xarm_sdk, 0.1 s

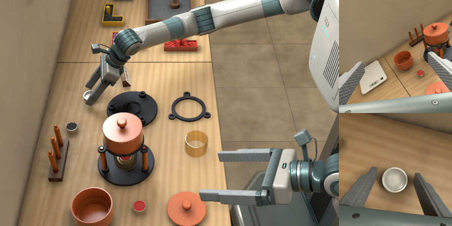R 827 -250 24, 57 -1 -82, -2 -100 0, 74. L 530 354 328, 85 -39 -37, -49 -84 -24, 128. Base. Camera 713 888 1122, -10 -67 -73, -99 14 1
right.set_servo_cartesian([826.8, -250.1, 24.5, -179.7, -35.0, -1.3])
right.set_gripper_position(491)
left.set_servo_cartesian([530.3, 353.9, 328.1, -146.7, -64.1, -60.8])
left.set_gripper_position(850)
base.move(0.0, 0.0, 0.0)

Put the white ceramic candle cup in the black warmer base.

right.set_servo_cartesian([826.6, -250.1, 24.5, -179.7, -35.0, -1.3])
right.set_gripper_position(305)
left.set_servo_cartesian([530.4, 353.9, 327.9, -146.6, -64.0, -60.9])
base.move(0.1, 0.0, 0.0)
